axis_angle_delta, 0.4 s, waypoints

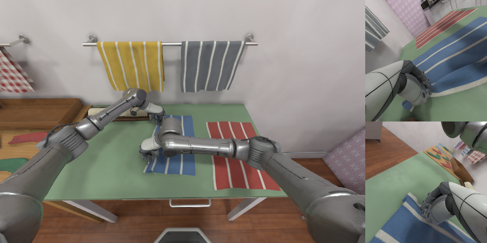R 475 152 814, 0 0 -100, 4 100 0, 0, tips 19 51 130, 26 58 133, 7 56 132, -12 59 131. L 710 144 814, 0 -1 -100, -13 99 -1, 0, tips 18 -45 131, 25 -59 134, 7 -60 134, -11 -59 131. Base. Head 0 46. Camera 136 1 1426, 70 0 -72, 0 -100 0

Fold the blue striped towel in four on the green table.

right position: -0.1 -0.1 -0.4; rotation: -0.92 0.33 0.20 0.3; thumb: 0.2 2.2 -1.2; index: -0.4 -1.5 -0.6; middle: -0.1 -0.4 -0.1; ring: 0.0 -0.2 0.0
left position: -0.1 0.1 -0.3; rotation: 0.86 0.49 -0.15 0.2; thumb: 0.3 -2.7 -1.3; index: -0.3 1.6 -0.7; middle: -0.1 0.9 -0.4; ring: 0.0 0.2 0.0
